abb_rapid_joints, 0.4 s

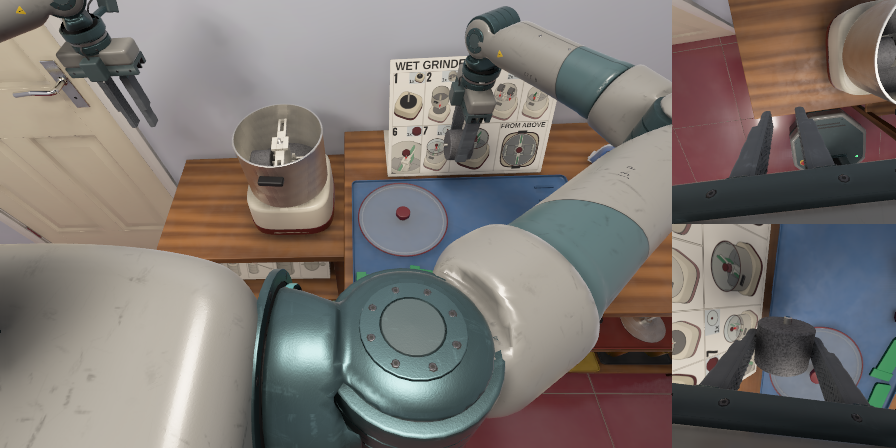R joints 78 58 -84 87 -97 86 -61, 635 -451 169, 0 0 -100, -100 0 0, 69. L joints 92 43 -87 99 -88 94 -124, 623 248 285, 0 0 -100, 0 -100 0, 30. Torso joints 793. Base. Camera 26 -210 767, 55 6 -83, 1 -100 -6
T_ROB_R: MoveAbsJ [78.0,57.9,-83.7,87.3,-96.5,85.7,-60.8], vmax, fine, tool0;
T_ROB_R: g_MoveTo 69.3;
T_ROB_L: MoveAbsJ [91.8,43.4,-86.8,99.4,-88.0,94.0,-123.7], vmax, fine, tool0;
T_ROB_L: g_MoveTo 30.3;
Set_torso [793.3];
Set_base [0.0,0.0,0.0];

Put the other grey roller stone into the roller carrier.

T_ROB_R: MoveAbsJ [83.3,47.6,-84.5,92.6,-94.5,90.4,-45.8], vmax, fine, tool0;
T_ROB_R: g_MoveTo 59.2;
T_ROB_L: MoveAbsJ [92.0,43.5,-86.7,99.5,-87.8,94.1,-123.7], vmax, fine, tool0;
Set_torso [791.2];
